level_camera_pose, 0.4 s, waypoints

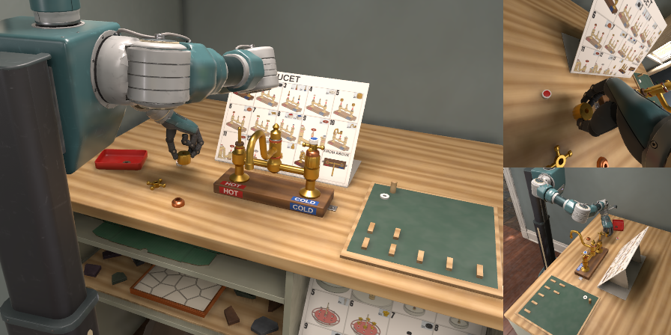R -182 575 1234, 0 100 -1, 88 0 47, 30, tips 15 22 125, 25 66 125, 6 68 125, -10 43 56, -22 42 51. Base. Camera 1512, 1 45 89, 100 -2 0
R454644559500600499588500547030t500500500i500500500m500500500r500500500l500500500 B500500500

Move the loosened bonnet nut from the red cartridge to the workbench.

R454651559500600499592500538015t503518496i498488496m500495498l501500500
